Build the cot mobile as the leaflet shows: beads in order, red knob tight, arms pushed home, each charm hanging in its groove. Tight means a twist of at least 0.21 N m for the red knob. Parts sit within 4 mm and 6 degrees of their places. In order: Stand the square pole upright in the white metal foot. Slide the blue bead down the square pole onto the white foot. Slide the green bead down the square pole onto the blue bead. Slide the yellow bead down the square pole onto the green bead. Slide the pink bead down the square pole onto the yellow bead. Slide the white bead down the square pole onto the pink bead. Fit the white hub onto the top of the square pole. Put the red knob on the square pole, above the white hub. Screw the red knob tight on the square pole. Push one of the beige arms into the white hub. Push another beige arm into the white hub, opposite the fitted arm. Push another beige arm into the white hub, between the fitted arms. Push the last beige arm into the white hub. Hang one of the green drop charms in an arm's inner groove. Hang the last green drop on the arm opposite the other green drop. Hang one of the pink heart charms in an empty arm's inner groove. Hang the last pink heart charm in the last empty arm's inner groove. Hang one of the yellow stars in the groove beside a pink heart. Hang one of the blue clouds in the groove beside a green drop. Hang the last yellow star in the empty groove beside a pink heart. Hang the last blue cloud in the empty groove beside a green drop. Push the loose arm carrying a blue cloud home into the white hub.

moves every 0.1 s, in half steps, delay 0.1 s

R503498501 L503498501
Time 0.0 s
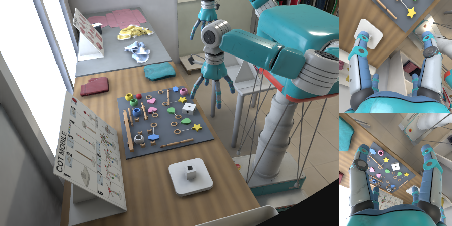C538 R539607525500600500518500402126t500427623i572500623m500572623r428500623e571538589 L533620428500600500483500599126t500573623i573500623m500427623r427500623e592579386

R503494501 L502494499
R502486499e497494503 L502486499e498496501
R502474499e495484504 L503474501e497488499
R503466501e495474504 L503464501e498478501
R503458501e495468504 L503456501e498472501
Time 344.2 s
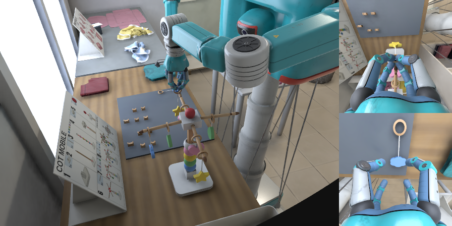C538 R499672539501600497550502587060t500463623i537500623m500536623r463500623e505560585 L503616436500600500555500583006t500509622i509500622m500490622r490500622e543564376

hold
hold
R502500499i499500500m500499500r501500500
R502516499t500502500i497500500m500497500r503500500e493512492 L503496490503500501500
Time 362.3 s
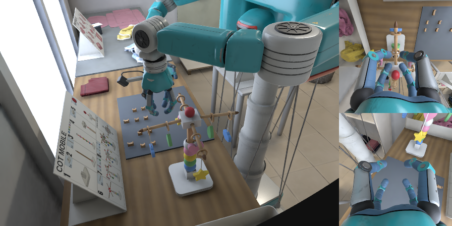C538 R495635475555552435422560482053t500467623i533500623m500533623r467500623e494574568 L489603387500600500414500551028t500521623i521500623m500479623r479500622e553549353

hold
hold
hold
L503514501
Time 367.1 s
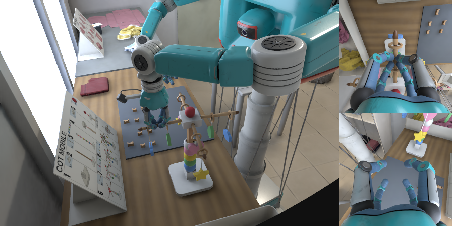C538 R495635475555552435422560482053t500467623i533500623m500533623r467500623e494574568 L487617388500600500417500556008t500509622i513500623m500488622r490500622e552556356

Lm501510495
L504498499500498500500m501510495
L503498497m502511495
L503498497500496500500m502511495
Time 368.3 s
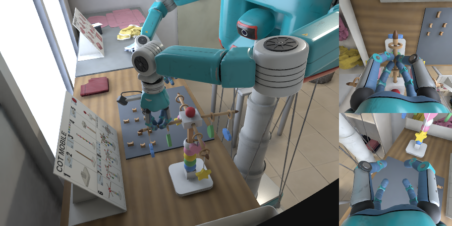C538 R495635475555552435422560482053t500467623i533500623m500533623r467500623e494574568 L487617387500600500414499551008t500509622i513500622m500488622r490500622e552556355

Lm502511494
Li486499491m502511494
Lm502511494
Lm502511494
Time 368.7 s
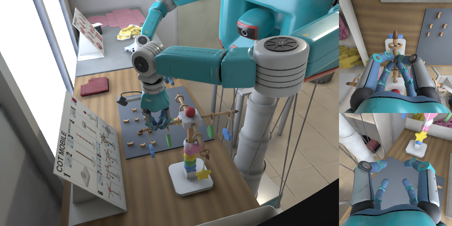C538 R495635475555552435422560482053t500467623i533500623m500533623r467500623e494574568 L487617386500600500414499550008t500509622i513500622m500488622r490500622e552556355

Lt500496498i490500494m502508496r507500497
Lt500499499i496500498m501503499r502500499
Lt500501500i501500500m500499500r499500500
Lt500502500i502500500m500498500r498500500
Lt500503500i504500500m500496500r497500500
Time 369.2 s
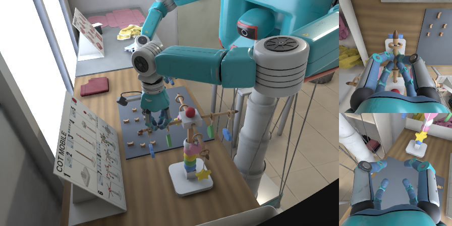C538 R495635475555552435422560482053t500467623i533500623m500533623r467500623e494574568 L487617386500600500414500550010t500511622i513500622m500487622r489500622e552556355

Lt500505500i505500500m500495500r495500500
Lt500511500i509500500m500490500r489500500
Lt500510501i507500501m500490501r488500501
L501498502m500495501r492500501
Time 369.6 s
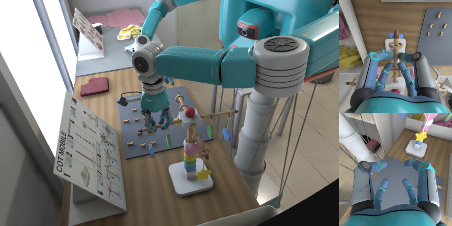C538 R495635475555552435422560482053t500467623i533500623m500533623r467500623e494574568 L487617386500600500414500550024t500518622i519500622m500480622r482500622e552556355

Lt500502501r497500501
hold
hold
hold
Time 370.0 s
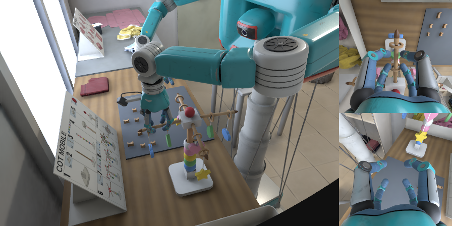C538 R495635475555552435422560482053t500467623i533500623m500533623r467500623e494574568 L487618386500600500414500550032t500522623i522500623m500477623r477500623e552556355

hold
L503494501
L503480501
L502464499
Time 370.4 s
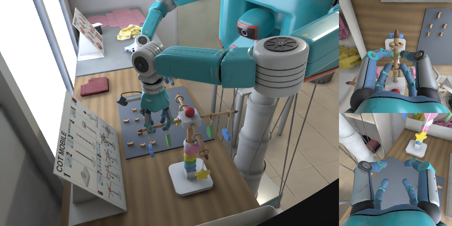C538 R495635475555552435422560482053t500467623i533500623m500533623r467500623e494574568 L487617386500600500414500550032t500522623i522500623m500477623r477500623e552556355

L502454499
L503446501
L501432502
L501420502
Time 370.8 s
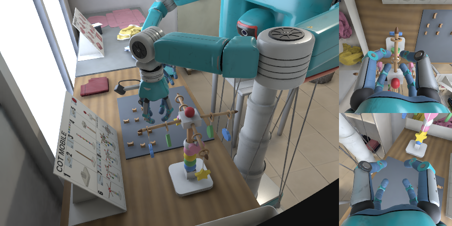C538 R495635475555552435422560482053t500467623i533500623m500533623r467500623e494574568 L487606386500600500414499550032t500522623i522500623m500477623r477500623e553551354

L503416501
L503422501
L503440501
L503460501
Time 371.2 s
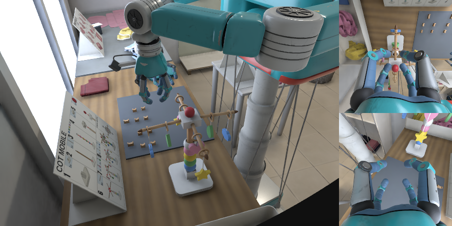C538 R495635475555552435422560482053t500467623i533500623m500533623r467500623e494574568 L487590387499600500414499550032t500522623i522500623m500477623r477500623e553542354

L502478499
hold
hold
hold
L501516502i499500500m500501500r501500500
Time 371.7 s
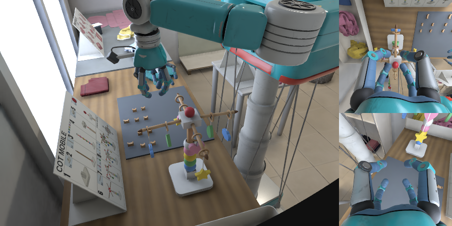C538 R495635475555552435422560482053t500467623i533500623m500533623r467500623e494574568 L487586386500600500414499550032t500522623i522500623m500477623r477500623e553540355

L501538502498502501500
L501560502
L499568503500504500500
L499558503
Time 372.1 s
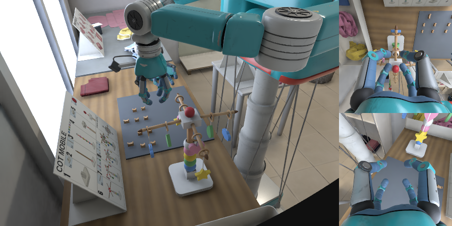C538 R495635475555552435422560482053t500467623i533500623m500533623r467500623e494574568 L487594386500600499414500551031t500522623i522500623m500478623r478500623e552544354

L500540500
L503520501
hold
hold
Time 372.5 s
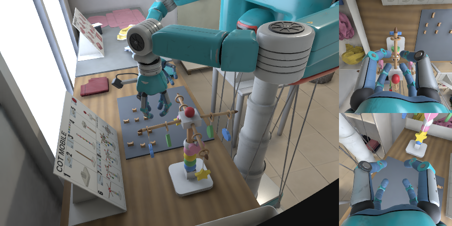C538 R495635475555552435422560482053t500467623i533500623m500533623r467500623e494574568 L487604387500600500415500552031t500522623i522500623m500478623r478500623e552549355

hold
L500514500
L500532500
L502544499
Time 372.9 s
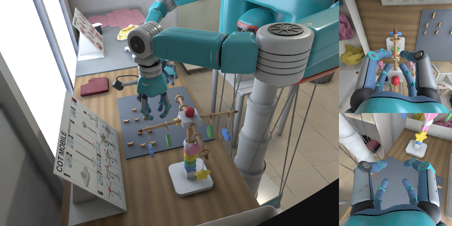C538 R495635475555552435422560482053t500467623i533500623m500533623r467500623e494574568 L486607387500600500415500552031t500522623i521500623m500478623r478500623e552550355

L502548499501502502500
L503542501
L503528501
L503514501
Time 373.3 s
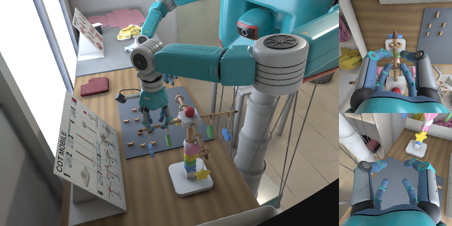C538 R495635475555552435422560482053t500467623i533500623m500533623r467500623e494574568 L486617387499600500415499553031t500522623i521500623m500478623r478500623e552555355

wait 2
Lt500496500i496500500m500504500r505500500
Lt500495500i495500500m500505500
Lt500495500i495500500m500505500r506500500
Lt500495500i495500500m500505500r506500500
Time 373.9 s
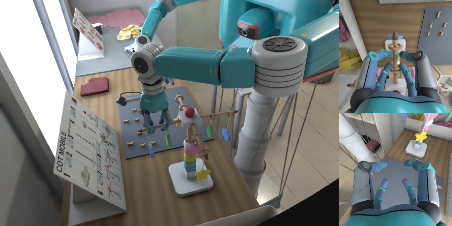C538 R495635475555552435422560482053t500467623i533500623m500533623r467500623e494574568 L487618387499600500415499553026t500519623i519500623m500480623r481500623e552556355

Lt500495500i495500500m500505500r506500500
Lt500495500i495500500m500505500r506500500
Lt500495500i499500500m500506500r502500500
Lt500496498i493500497m500506497r507500497
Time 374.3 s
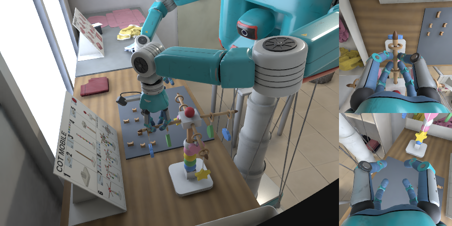C538 R495635475555552435422560482053t500467623i533500623m500533623r467500623e494574568 L486618387499600500415499553016t500514624i515500624m500485624r486500624e552556355

Lt500491494i484500491m500515491r516500491
Lt500486490i477500485m500522485r523500485
Lt500486491i478500486m500522486r523500485
Lt500488493i481500488r523500485
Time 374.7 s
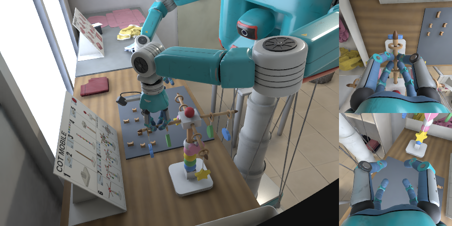C538 R495635475555552435422560482053t500467623i533500623m500533623r467500623e494574568 L486618387499600500415499553010t500511622i511500622m500488622r487500623e552556355

Lm500519488
hold
hold
hold
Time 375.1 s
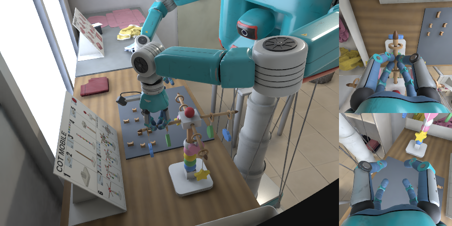C538 R495635475555552435422560482053t500467623i533500623m500533623r467500623e494574568 L487618387499600500415499553008t500510621i511500622m500489622r488500623e552556355

hold
L502494499499500503500
L503492501498500505500
L503492501498500507500
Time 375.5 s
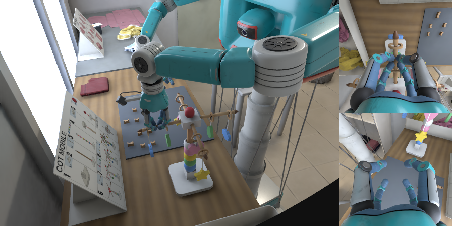C538 R495635475555552435422560482053t500467623i533500623m500533623r467500623e494574568 L487618387498600500415499553008t500510621i511500622m500489622r488500623e552556355

L504494501498500507500
L509494501
L511496502t500490494m499518489r523500484
L514498504
